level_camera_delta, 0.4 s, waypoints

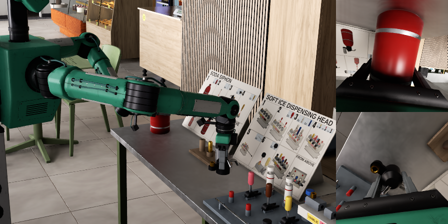R 208 741 1765, 0 100 0, 25 0 97, 49. L -21 722 2335, 76 26 59, -61 -1 79, 89. Base. Camera 1624, 0 30 95, 100 -1 0

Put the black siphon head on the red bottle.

R461396595500465500490 L500500500500500500490 B500500500
